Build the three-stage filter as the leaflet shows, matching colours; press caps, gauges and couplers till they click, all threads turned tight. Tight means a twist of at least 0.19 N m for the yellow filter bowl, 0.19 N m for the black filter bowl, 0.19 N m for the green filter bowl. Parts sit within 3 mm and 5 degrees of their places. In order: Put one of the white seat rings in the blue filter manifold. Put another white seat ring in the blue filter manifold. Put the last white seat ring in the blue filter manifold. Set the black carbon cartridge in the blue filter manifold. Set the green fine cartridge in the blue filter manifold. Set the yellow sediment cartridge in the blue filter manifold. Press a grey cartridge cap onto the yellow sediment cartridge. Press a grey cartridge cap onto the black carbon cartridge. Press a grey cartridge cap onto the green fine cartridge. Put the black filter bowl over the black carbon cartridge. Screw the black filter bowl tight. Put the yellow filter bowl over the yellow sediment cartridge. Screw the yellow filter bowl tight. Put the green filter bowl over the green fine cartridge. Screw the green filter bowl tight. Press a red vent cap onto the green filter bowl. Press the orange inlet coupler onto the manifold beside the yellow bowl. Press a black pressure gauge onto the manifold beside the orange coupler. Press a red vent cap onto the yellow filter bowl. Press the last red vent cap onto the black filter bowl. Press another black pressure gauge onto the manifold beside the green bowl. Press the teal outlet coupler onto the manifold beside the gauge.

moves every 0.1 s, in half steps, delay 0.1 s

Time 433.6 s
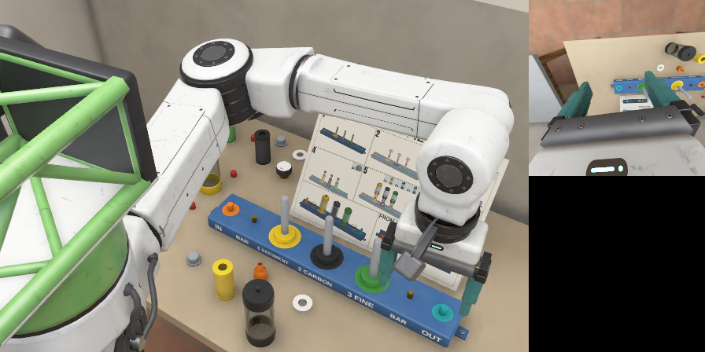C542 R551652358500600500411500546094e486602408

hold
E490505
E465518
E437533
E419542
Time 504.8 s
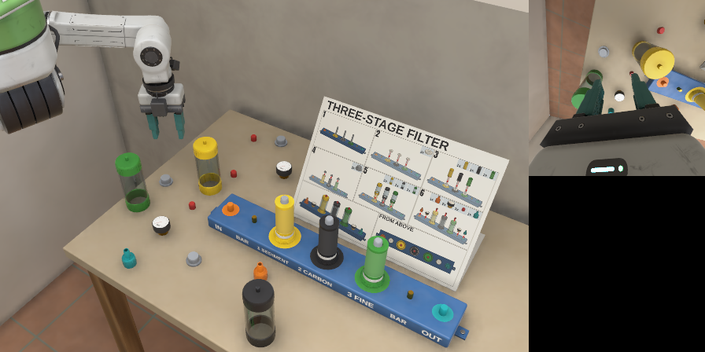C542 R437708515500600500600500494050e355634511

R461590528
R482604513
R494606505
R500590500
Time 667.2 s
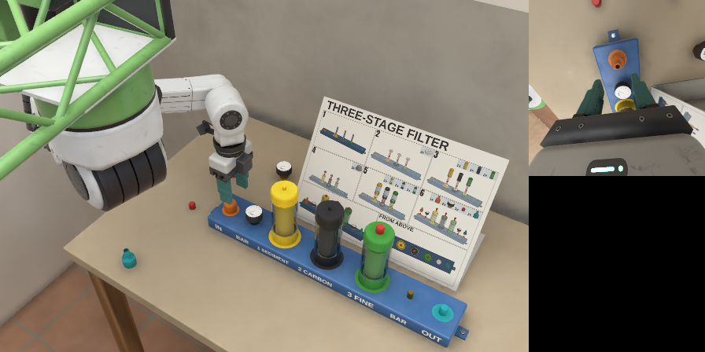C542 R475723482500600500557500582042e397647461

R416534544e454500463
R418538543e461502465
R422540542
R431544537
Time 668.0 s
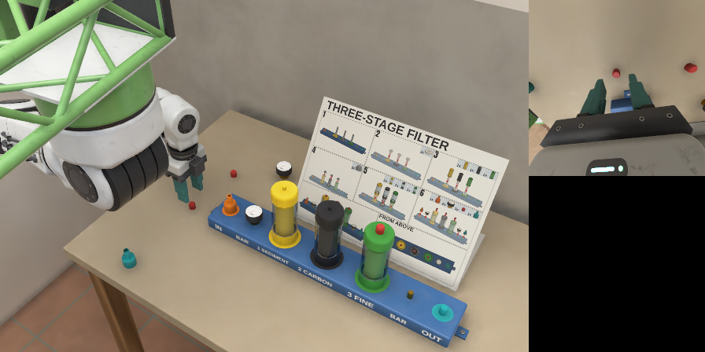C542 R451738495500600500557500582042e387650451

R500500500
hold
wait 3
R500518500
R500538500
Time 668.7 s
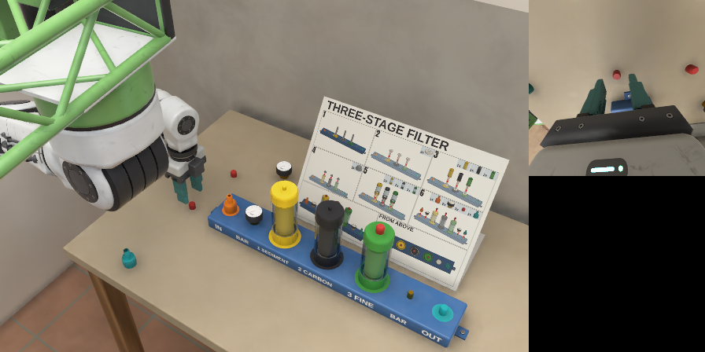C542 R451739495500600500557500582042e388651451

R502548499
R502544499
R500528500
hold
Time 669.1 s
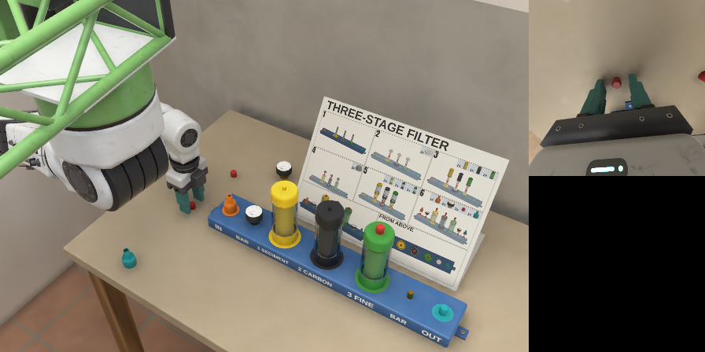C542 R451748495500600500557500582042e390656450

R500500500
R500498500500500500465
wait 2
R502500499
hold
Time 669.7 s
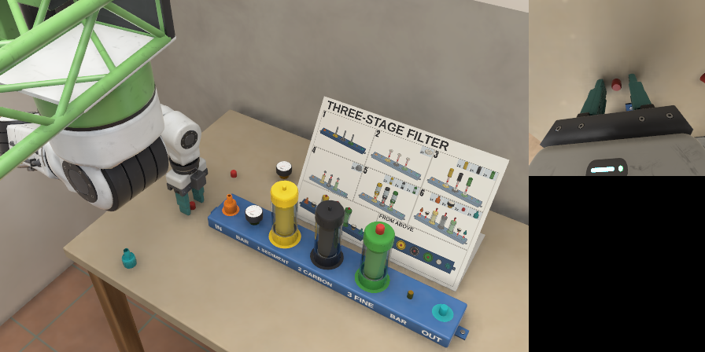C542 R451748495500600500557500582032e390656450

hold
hold
hold
hold
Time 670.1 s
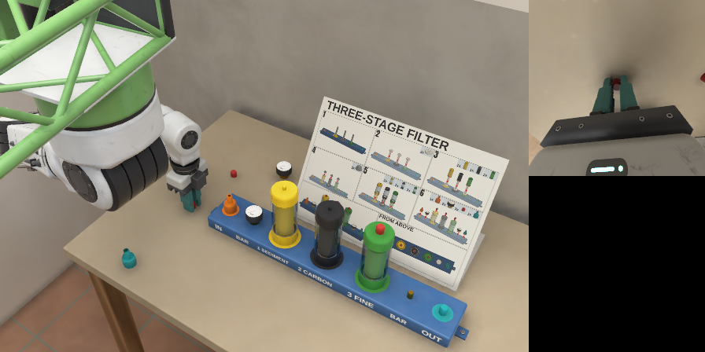C542 R451748495500600500557500582016e390656450

hold
R500478500
R503454497e490474506
R510428494e485458510
R519410489e488452513
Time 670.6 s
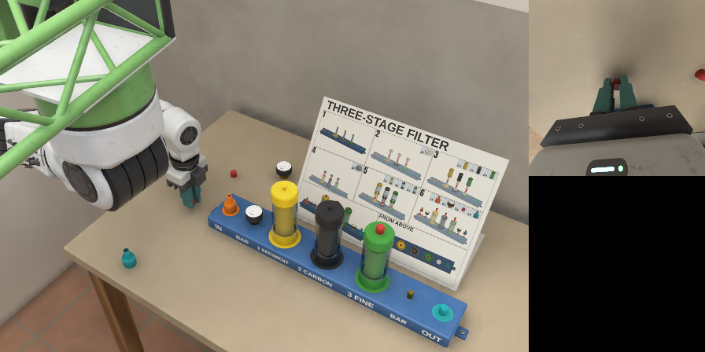C542 R452742494500600501557500582016e388651451

R534402481e493452517
R547406472e503456521
R561416463e515464529
R569424458e525470534
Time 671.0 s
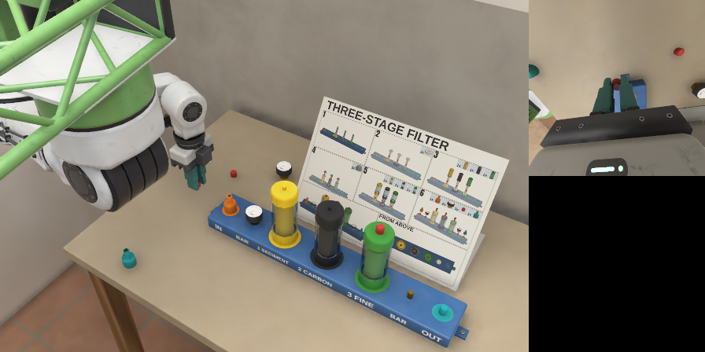C542 R460722490500600501557500582016e388642456

R577436454
R583444452
R587452451
R588456449
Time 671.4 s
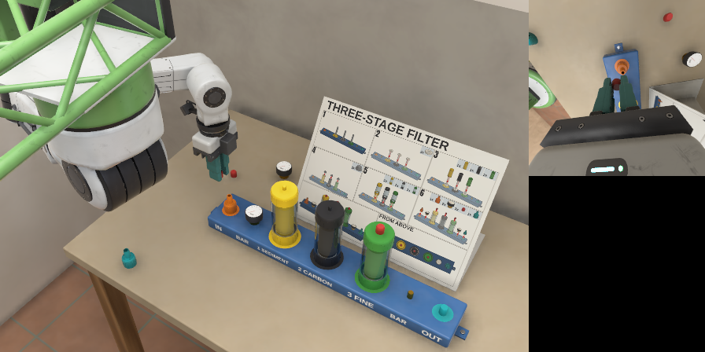C542 R476708480500600500557500582016e398639464

R590460448e578492549
R589460446e583492547
R587458448e586488544
R583460452
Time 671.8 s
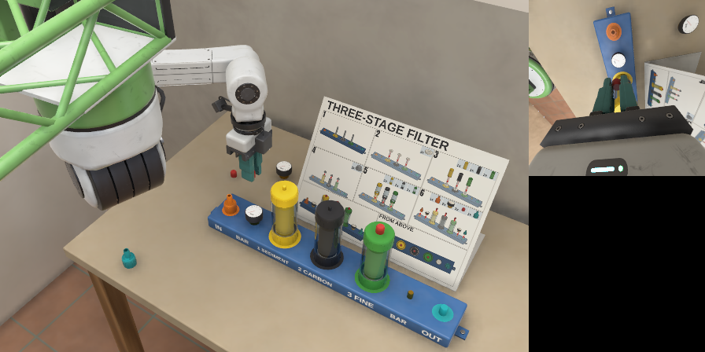C542 R495700469500600500557500582016e416637474

R565468462
R546480473
R522490486
hold
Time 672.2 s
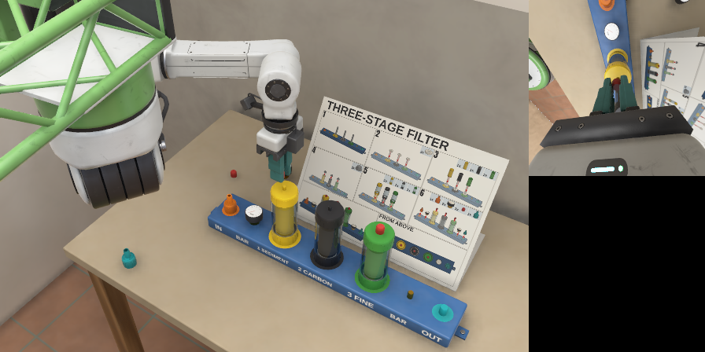C542 R508694462500600500557500582016e427636479

R500498500
hold
hold
R500500500
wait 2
R500518500
R500534500
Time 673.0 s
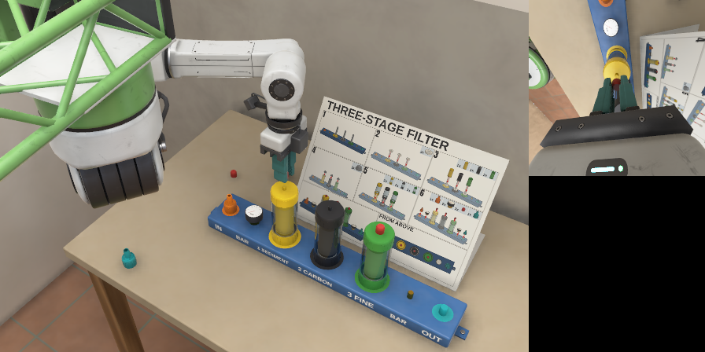C542 R508694462500600500557500582016e427636478

R502536499
R500528500
R500524500
R500524500
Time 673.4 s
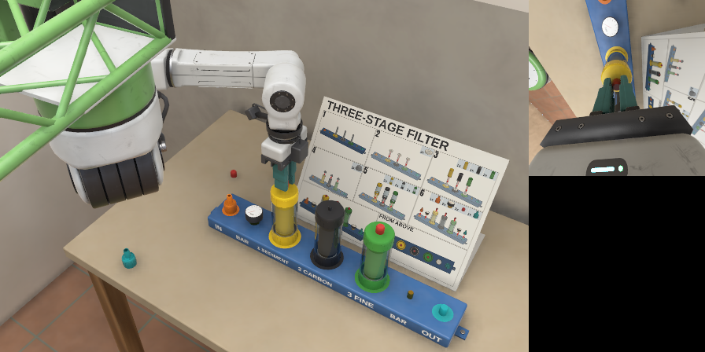C542 R508701462500600500557500582016e427640477

R500524500
R500530500
R500532500
hold
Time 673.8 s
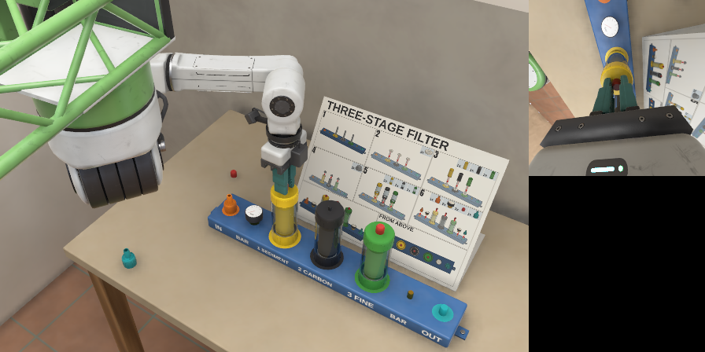C542 R508703461500600500557500582016e427641477

hold
hold
R500518500
R500510500
R500504500
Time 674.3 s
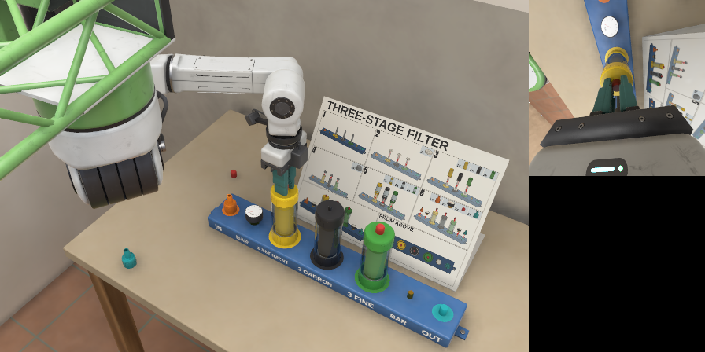C542 R508703461500600500557500582015e427641477

R500498500
R500496500
hold
hold
R500496500500500500516
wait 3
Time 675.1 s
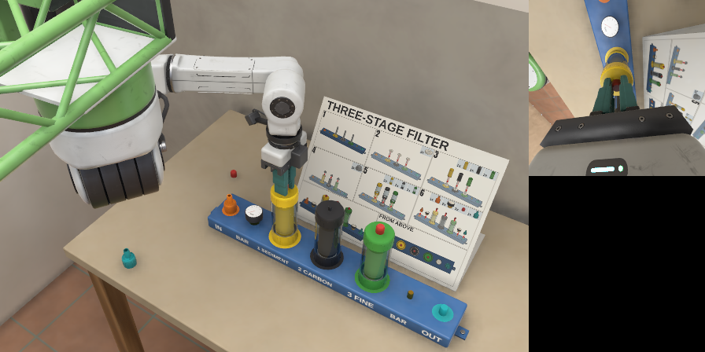C542 R508703461500600500557500582016e427641477

hold
hold
hold
hold
R500480500e504482505
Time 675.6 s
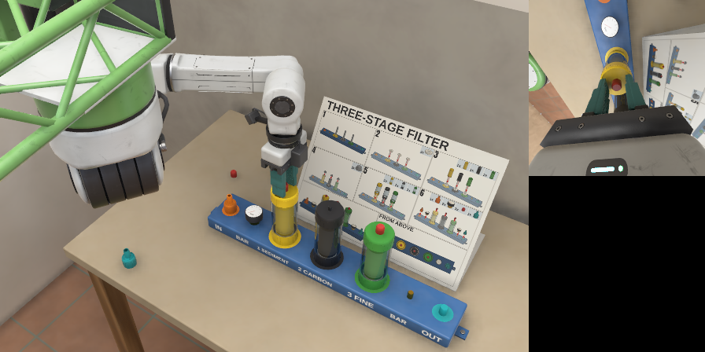C542 R508703462500600500557500582031e427641477

R498458501
R495448510
R489454523500500500511
R474482549
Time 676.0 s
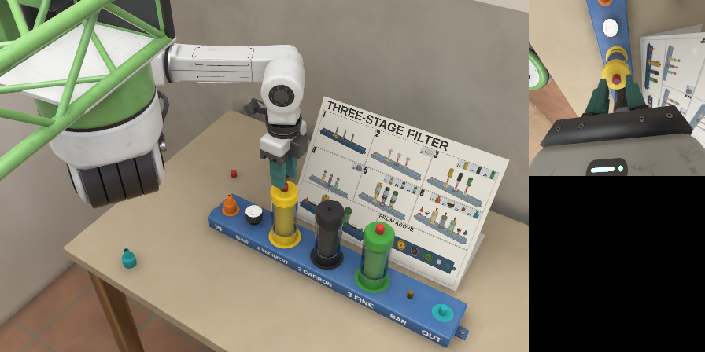C542 R507694463500600500557500582031e426635478

R463516573
R456542584
R455552585e457512482
R455554585
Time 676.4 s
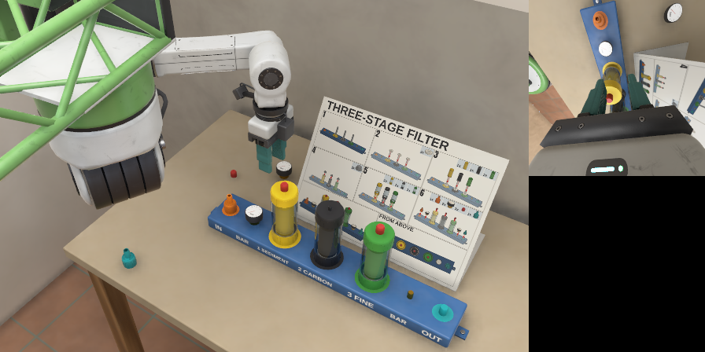C542 R499698478500600500557500582042e416637475

R456554586
R456554584
R456554584
R456554584
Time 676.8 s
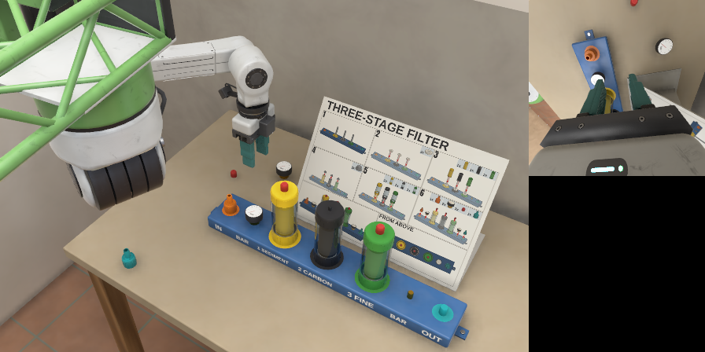C542 R490710496500600500557500582042e412641472

R456556584e502516496
R456556584
R459558581
R466564567
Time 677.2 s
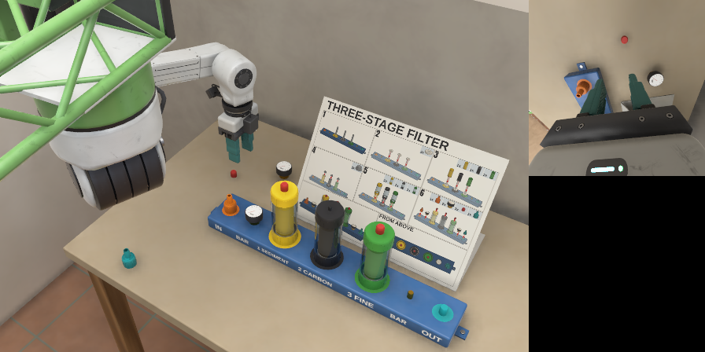C542 R480722514500600500557500582042e413646471

R474568552
R487560530
R498546510
R502526499
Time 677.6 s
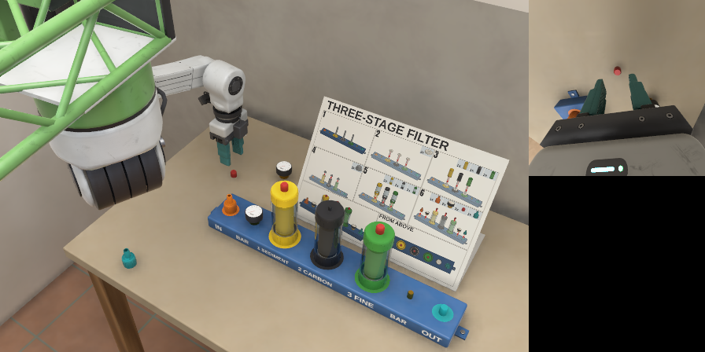C542 R476736524500600500557500582042e418653470

R500508500
hold
hold
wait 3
R500518500
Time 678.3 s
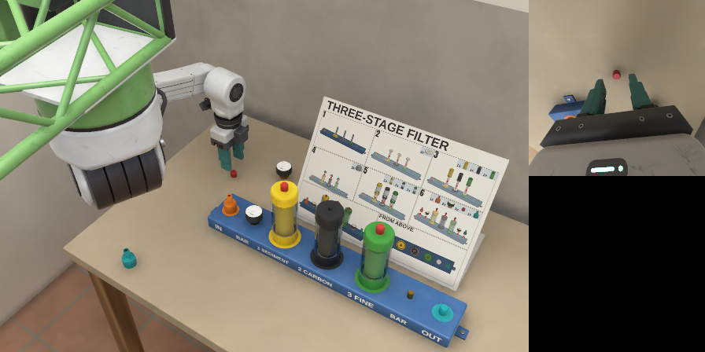C542 R476738524500600500557500582042e418653470

R502538499e516516500
R500550497e517518498
R500544500
R500528500
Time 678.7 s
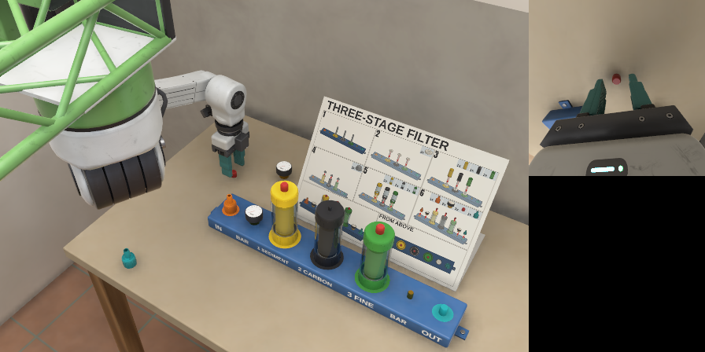C542 R476746523500600500557500582042e421657470

hold
hold
R500498500500500500465
hold
hold
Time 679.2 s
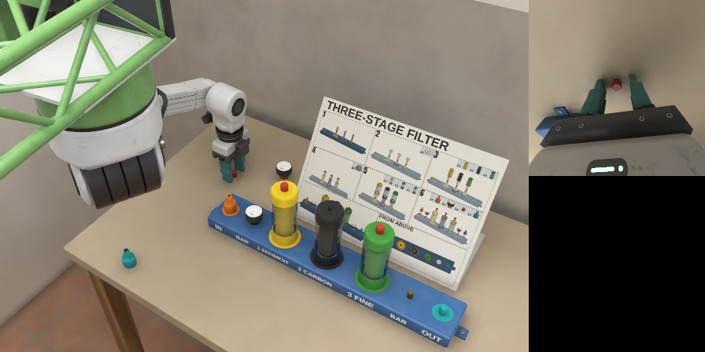C542 R476748524500600500557500582042e422658469

hold
hold
hold
hold
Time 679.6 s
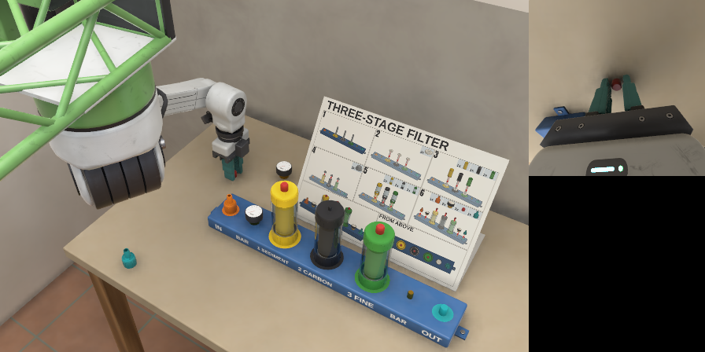C542 R476748524500600500557500582017e422658469

hold
hold
hold
R509482492
R521464484
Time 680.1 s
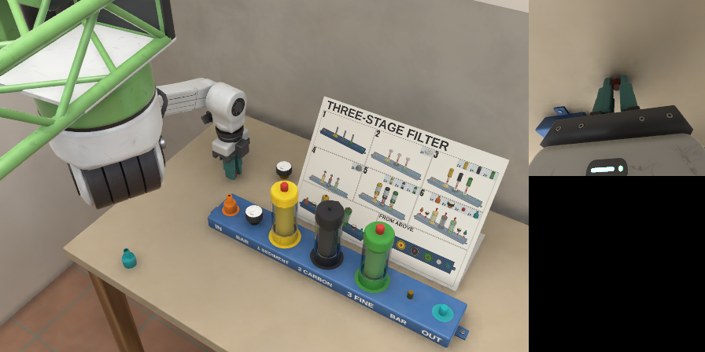C542 R476748523500600500557500582016e422657470

R540448470
R558442454
R570440447
R575442443e517474517
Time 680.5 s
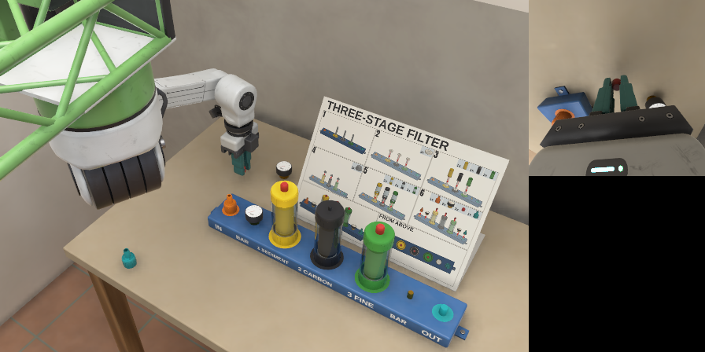C542 R486737516500600501557500582016e421653471

R576444438e528474520
R575446437e530474519
R571446435
R567446431
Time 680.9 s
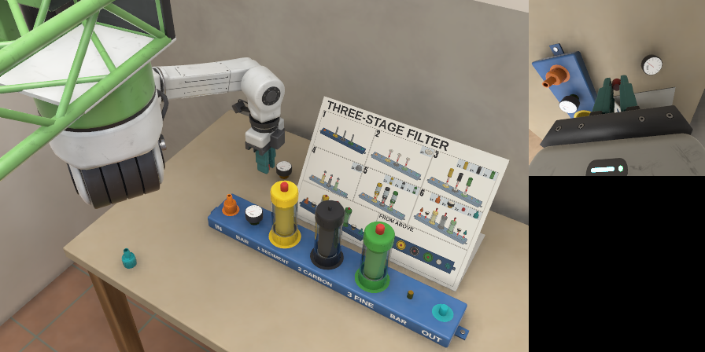C542 R502725503500600501557500582016e427647475

R563444426
R559444425
R552444420
R548446415e537478512
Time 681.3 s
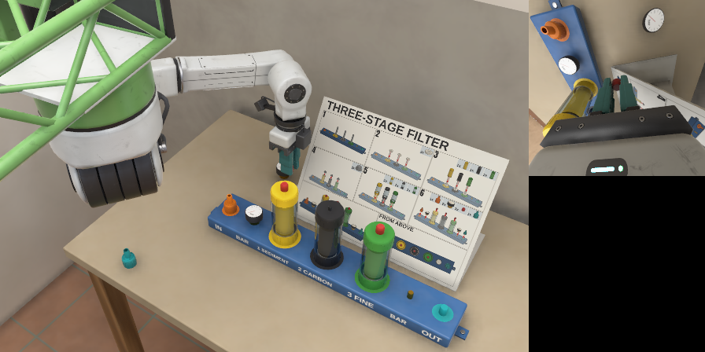C542 R515713487500600501557500582016e434644478

R540446412
R536446410
R532448409
R530450407
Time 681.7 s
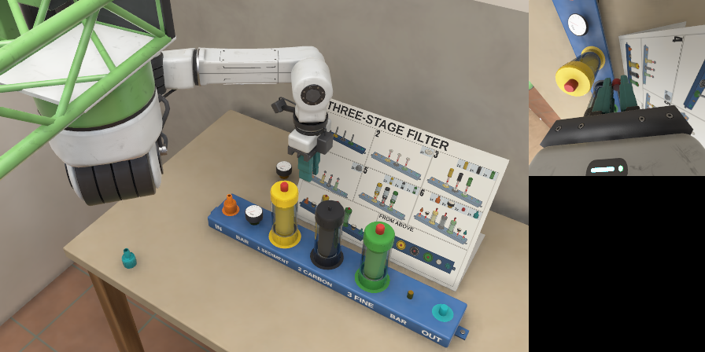C542 R523702469500600501557500582016e443640480

R530454407e556484507
R527462413e559484504
R521480433
R513500457
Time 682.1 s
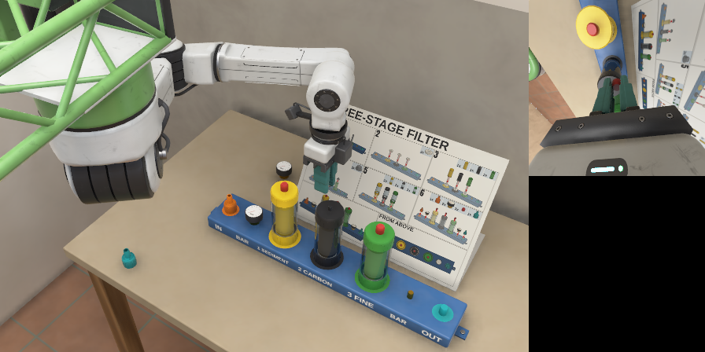C542 R529693450500600501557500582016e454638481

R506506479
hold
hold
hold
R500500500
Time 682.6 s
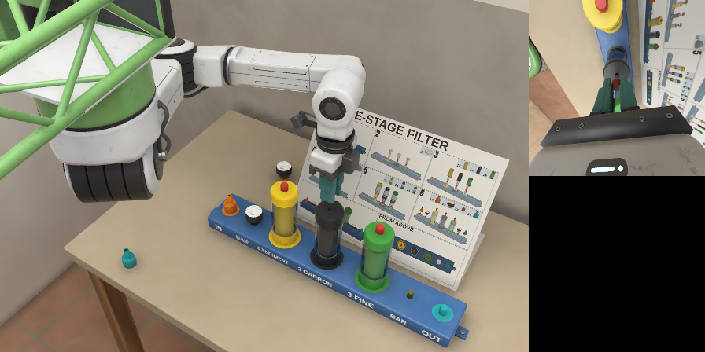C542 R530694446500600500557500582016e456639481

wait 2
R500518500
R502534499
R502536499
R500528500
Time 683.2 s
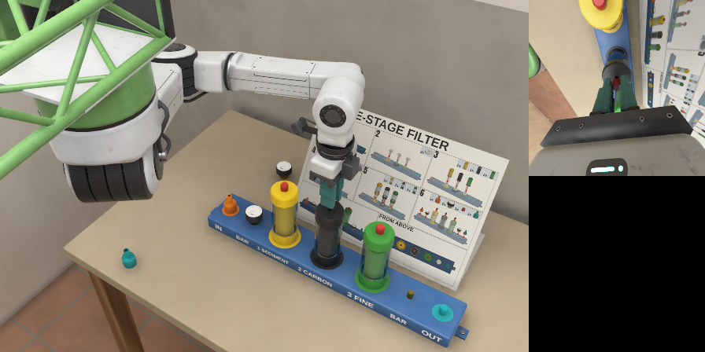C542 R531699446500600500557500582016e456642480

R500524500
R500522500
R500524500
R500530500
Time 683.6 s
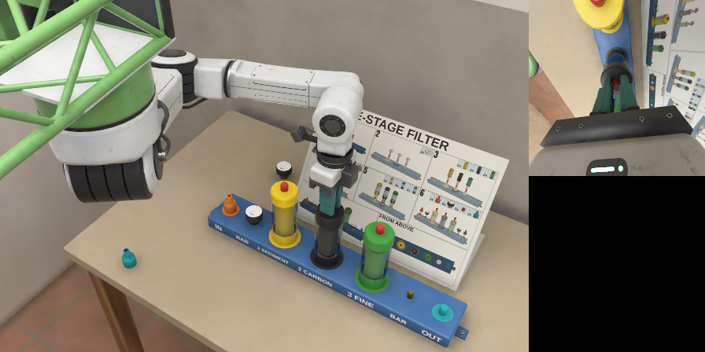C542 R531702446500600500557500582016e455644479

R500532500
hold
hold
hold
R500520500
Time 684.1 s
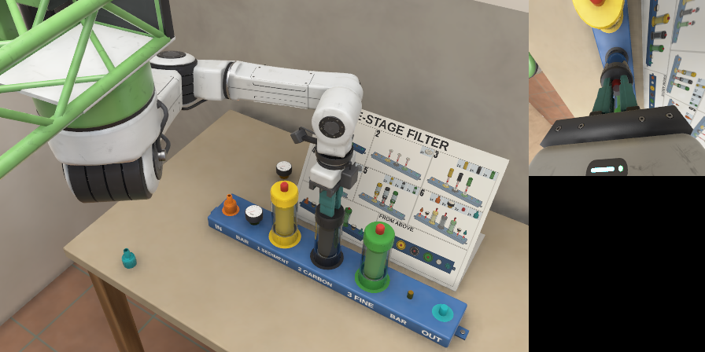C542 R531703446500600500557500582016e455644479

R500512500
R500504500
R500498500
R500496500
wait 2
R500496500500500500516
hold
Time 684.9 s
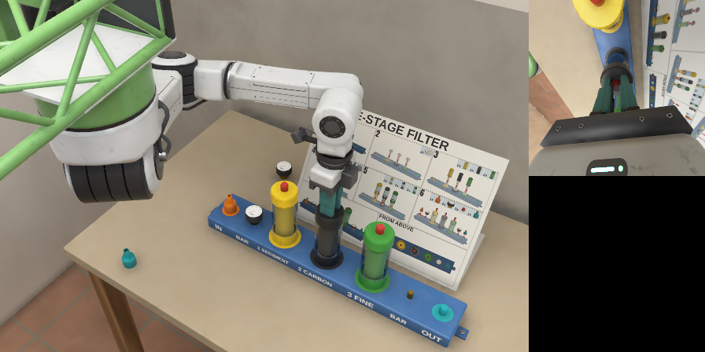C542 R531703446500600500557500582016e455644479

hold
hold
hold
hold
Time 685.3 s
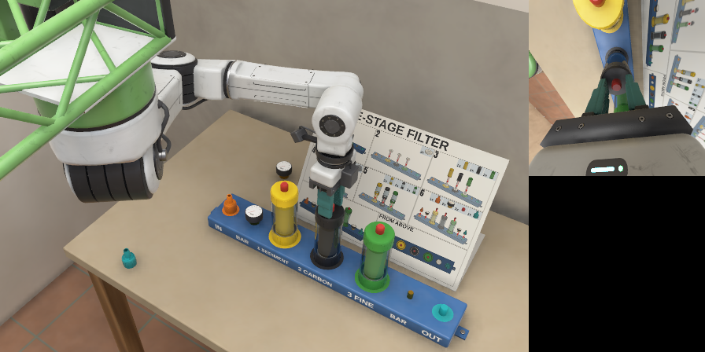C542 R531702446500600500557500582032e455644479

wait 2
R500480500e502480506
R497456505e499470508
R487434519e485462510
R473428536e464460510
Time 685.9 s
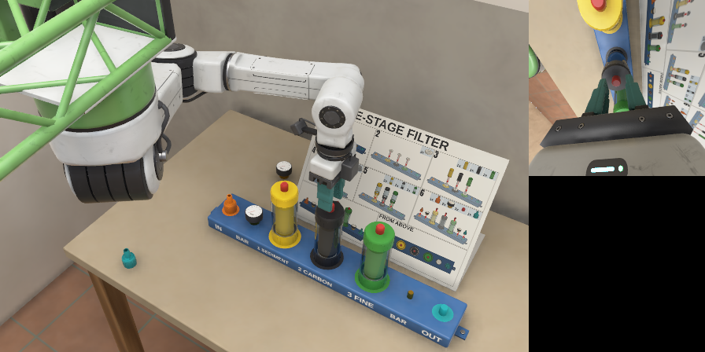C542 R529695448500600500557500582032e454639481

R455450561e436470506
R442482577500500500534e419484499
R439512585e414498493
R442530585e420508488
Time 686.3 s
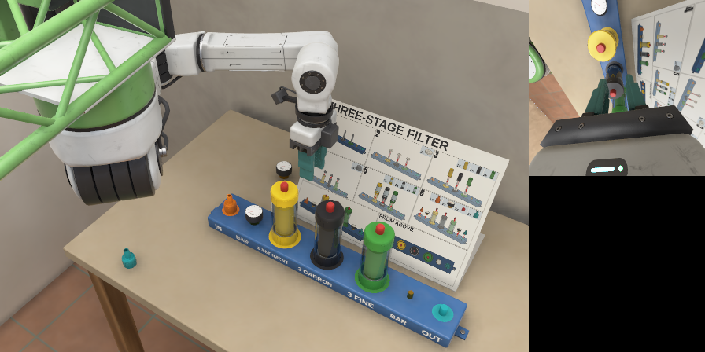C542 R519689463500600500557500582032e438635481

R447538589e434510486
R456540592
R467542596
R476540598
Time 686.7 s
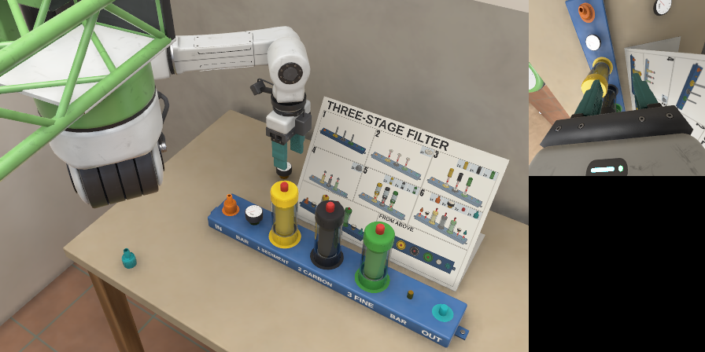C542 R509698482500600500557500582063e427638478

R486540600
R496540602
R505544600e532506506
R508550597
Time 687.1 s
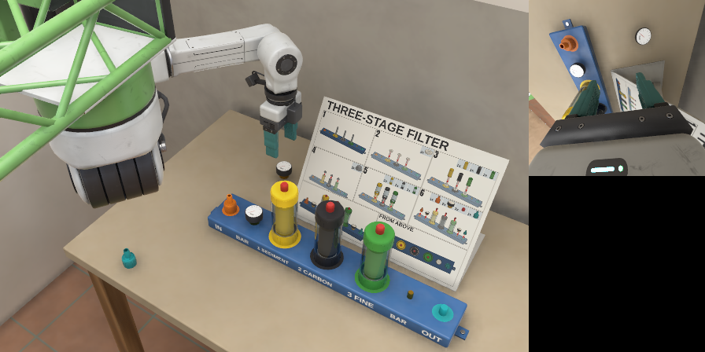C542 R508707504500600499557501582066e430640478

R510562587
R509574574
R508586554
R506590537
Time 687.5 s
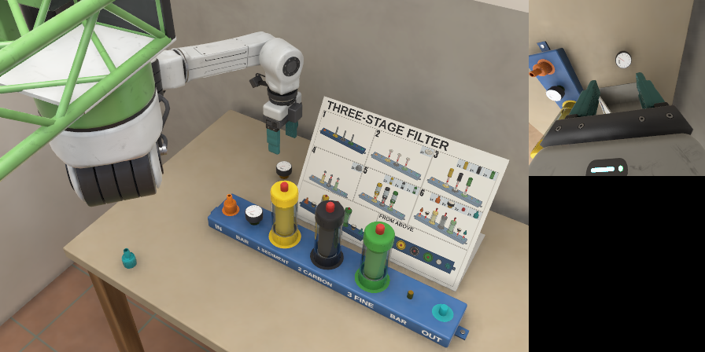C542 R509722520500600499557501582066e440647478

R506576519
R504554507
R503528500
hold
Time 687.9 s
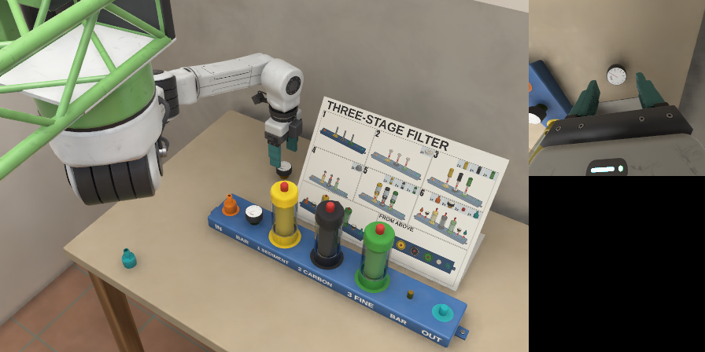C542 R509734522500600500557500582066e445653476

hold
hold
hold
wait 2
R500510500e507500502
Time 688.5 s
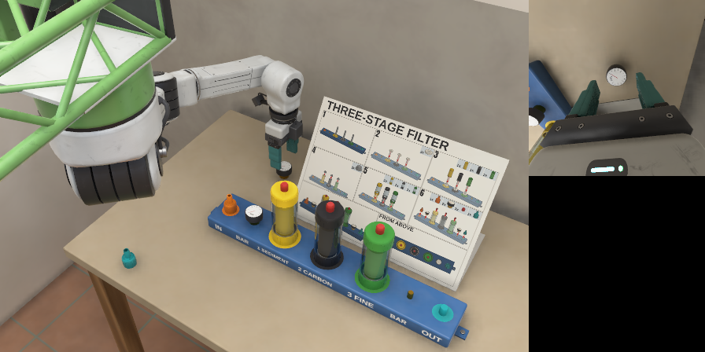C542 R509734522500600500557500582066e445653476

R500524500e509504498
R500538497
R500546497
R500542500
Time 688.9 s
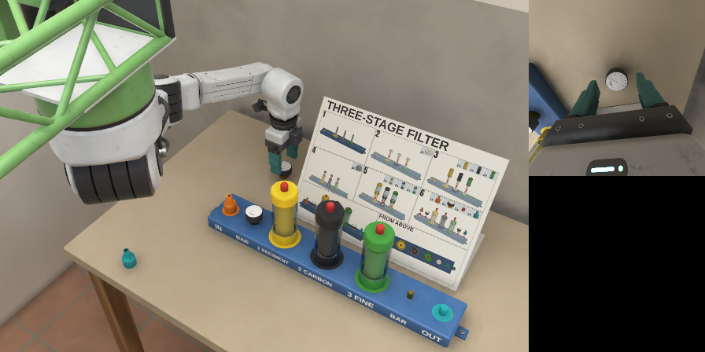C542 R509742522500600500557500582066e447656475

R500532500
R500516500
hold
hold
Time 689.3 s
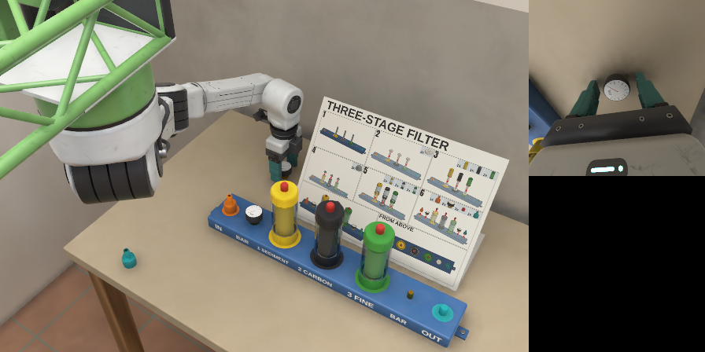C542 R509746522500600500557500582066e449658474

R499500498500500500464
hold
hold
hold
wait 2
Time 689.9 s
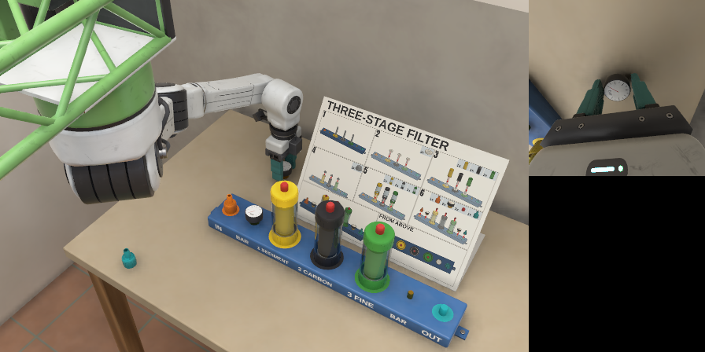C542 R509746522500600500557500582042e449658474

hold
hold
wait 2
R500480500
R500456500
